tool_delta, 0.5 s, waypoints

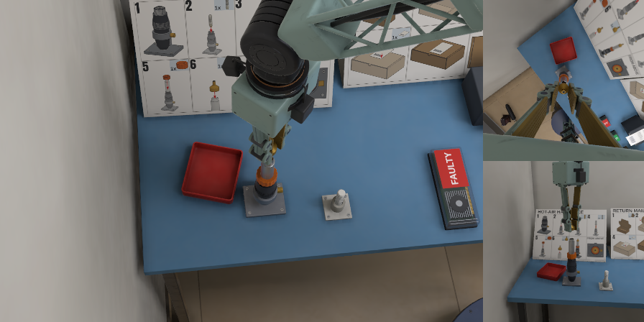R 57 1089 528, 0 100 0, 59 0 81, 26. Camera 1362, 1 91 42, 100 -1 0

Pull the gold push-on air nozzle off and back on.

R499499526500500500474
